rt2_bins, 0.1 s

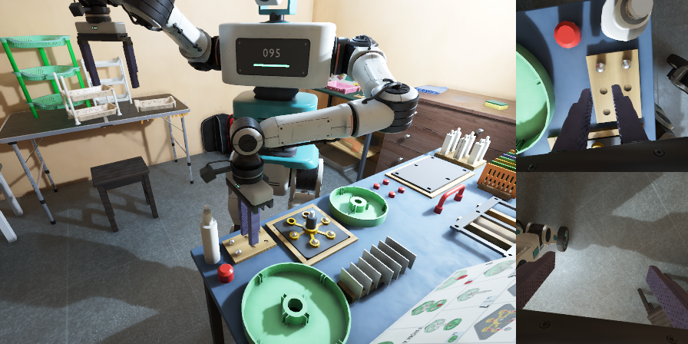R 183 -487 341, 0 0 -100, 0 -100 0, 128. L 462 7 61, -1 0 -100, -73 -69 1, 28. Base. Camera 927 127 517, -85 -18 -50, -21 98 0

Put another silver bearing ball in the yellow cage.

0 128 128 128 128 128 128 0 132 123 126 128 128 128 199 128 128 128
